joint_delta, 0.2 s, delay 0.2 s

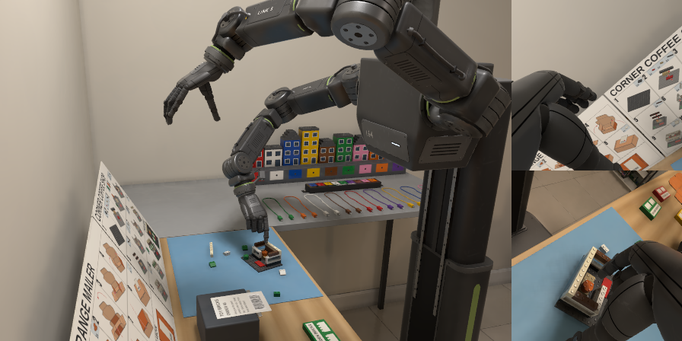R joints 57 63 -94 103 102 -54 -74, 356 -236 871, -8 -13 -99, -22 97 -11, 49, tips 13 -3 105, 12 82 105, 5 36 62, -8 34 55, -18 33 50. L joints 124 12 -110 87 88 -69 76, 568 -22 1250, 0 0 -100, -100 0 0, 81, tips 13 10 103, 18 -89 104, 3 -90 105, -11 -90 102, -24 -88 86. Torso joints 835. Base. Camera 697 897 1412, -27 -92 -29, -96 27 1

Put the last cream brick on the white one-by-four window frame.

R492463548314633541415511t500492498i501506498m500500500r500500500l500500500 B500500500
